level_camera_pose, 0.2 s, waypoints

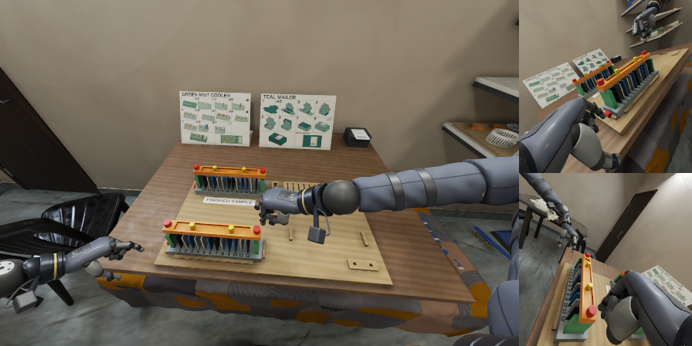R 9 444 304, -34 94 7, -84 -33 42, 0, tips 21 43 80, 18 43 123, 6 43 75, -10 40 66, -22 39 60. L -379 554 239, 42 90 10, -52 32 -79, 47, tips 15 -4 124, 15 -88 126, 6 -43 74, -10 -40 66, -22 -39 59. Base. Head -10 41. Camera 1436, 0 66 75, 100 0 0
R502611326466594507416467542000t500500500i500500500m500500500r500500500l500500500 L405639310542590510448532421047t500500500i500500500m500500500r500500500l500500500 B500500500 E500500

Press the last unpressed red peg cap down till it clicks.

R509603323466594507416467542000t500501500i500501500m500500501r501500501 L405639309542590510448532421047i500499500m500500499
